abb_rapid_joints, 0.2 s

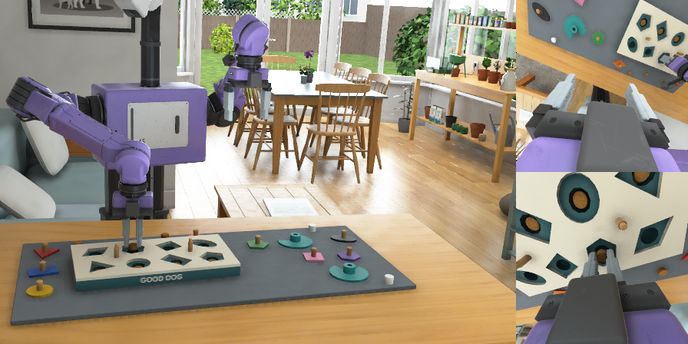R joints 116 38 51 91 -45 -81 85, 547 -216 66, 0 0 -100, -34 -94 0, 19. L joints 150 5 37 65 16 -112 67, 530 95 367, 0 0 -100, 0 -100 0, 94. Torso joints 805. Base. Camera 1970 -671 658, -84 47 -26, 48 88 5
T_ROB_R: MoveAbsJ [116.2,38.0,50.6,91.4,-45.5,-81.2,85.0], vmax, fine, tool0;
T_ROB_R: g_MoveTo 19.4;
T_ROB_L: MoveAbsJ [149.7,4.8,36.5,65.1,15.6,-112.2,66.9], vmax, fine, tool0;
T_ROB_L: g_MoveTo 94.0;
Set_torso [804.6];
Set_base [0.0,0.0,0.0];

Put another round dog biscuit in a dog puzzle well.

T_ROB_R: MoveAbsJ [115.1,37.7,50.1,91.2,-46.7,-79.5,84.6], vmax, fine, tool0;
T_ROB_R: g_MoveTo 16.1;
